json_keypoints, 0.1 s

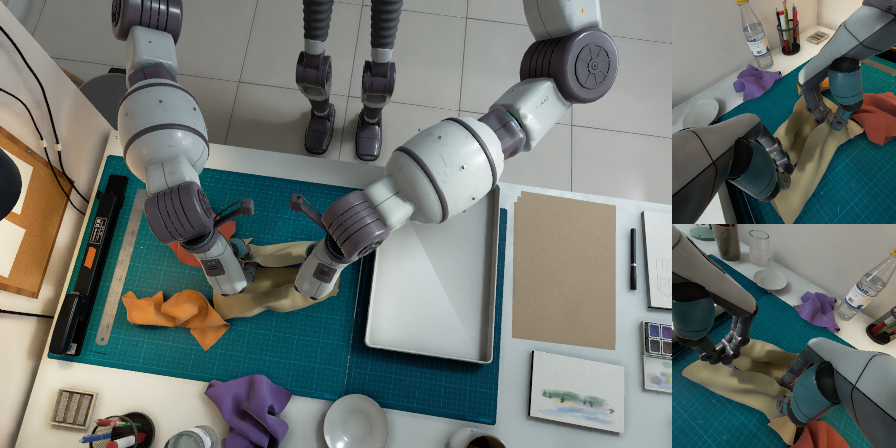R 726 -121 56, -41 11 -90, 90 22 -38, 0, tips 21 51 151, 29 67 154, 6 65 153. L 711 13 62, -40 -11 -91, -90 23 37, 0, tips 19 -51 152, 31 -65 154, 6 -63 155. Base. Camera 924 79 1038, -29 -3 -96, -14 99 1
{"right": {"points": [775.6, -134.0, 164.8, 717.3, -123.2, 60.0, 735.2, -118.8, 52.4], "thumb": [21.4, 50.7, 151.3], "index": [29.3, 67.3, 154.3], "middle": [5.7, 65.2, 153.0]}, "left": {"points": [759.8, 26.1, 171.0, 702.3, 15.1, 65.7, 720.3, 10.5, 58.3], "thumb": [19.5, -50.8, 151.7], "index": [31.4, -65.2, 154.4], "middle": [5.6, -63.5, 154.6]}, "base": [0.0, 0.0, 0.000]}

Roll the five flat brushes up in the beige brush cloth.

{"right": {"points": [793.5, -129.9, 153.6, 729.4, -121.5, 52.0, 747.0, -117.8, 43.2], "thumb": [22.6, 59.3, 148.4], "index": [29.0, 58.7, 151.0], "middle": [5.9, 64.5, 152.3]}, "left": {"points": [760.2, 26.2, 170.7, 702.6, 15.2, 65.5, 720.6, 10.7, 58.0], "thumb": [19.4, -52.7, 151.7], "index": [31.4, -64.6, 154.3], "middle": [5.6, -62.9, 154.3]}, "base": [0.1, 0.1, 0.000]}
